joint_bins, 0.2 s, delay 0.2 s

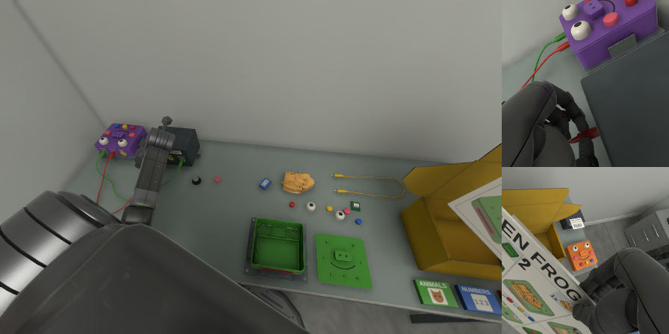R joints 161 67 -114 98 -80 115 -125, 317 -406 571, -19 11 -97, 84 -49 -23, 0, tips 16 41 124, 22 53 125, 4 51 124, -12 49 122, -27 51 108. L joints 2 23 29 92 -16 -92 86, 306 613 34, 17 7 -98, 40 -92 0, 1, tips 17 -35 106, 19 -56 108, 7 -45 63, -10 -43 56, -22 -42 51. Torso joints 378. Base. Head 30 52. Camera 55 37 664, 53 31 -79, 50 -87 0

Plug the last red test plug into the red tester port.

128 128 128 128 128 128 128 0 128 128 128 128 128 128 128 128 128 128 128 128 128 128 128 131 128 127 125 127 128 128 0 129 120 122 130 135 121 128 128 128 128 128 129 128 128 128 128 128 128 128 128 128
